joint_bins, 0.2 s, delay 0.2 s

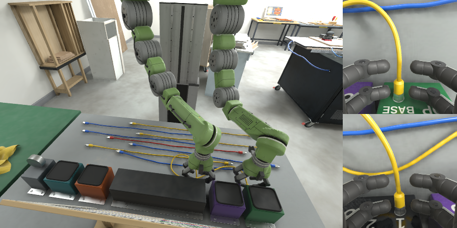R joints -38 36 6 45 146 104 97, 515 139 37, 2 0 -100, 3 100 0, 23, tips 18 -20 131, 18 19 131, -18 21 131, -18 -20 131. L joints 19 18 5 78 136 126 26, 513 346 40, 0 0 -100, 1 100 0, 23, tips 18 19 131, 18 -20 131, -18 -20 131, -18 19 130. Torso joints 807. Base. Camera 899 58 662, -79 -8 -61, -12 99 3

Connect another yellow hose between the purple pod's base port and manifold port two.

126 87 152 167 107 164 132 46 128 128 128 128 128 128 128 128 128 128 128 128 129 106 138 153 113 149 140 46 128 128 128 128 128 128 128 128 128 128 128 128 128 128 128 128
